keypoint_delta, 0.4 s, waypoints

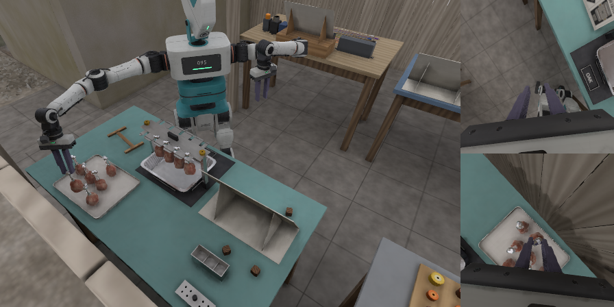R -724 906 817, 3 97 -26, -100 2 -4, 24. L 154 791 1215, 0 100 0, -84 0 -54, 38. Base. Camera 1091, 0 70 71, 100 1 0

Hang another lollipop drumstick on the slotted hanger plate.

R531403541493498489502501501 L499500500500501500500501500 B500500500
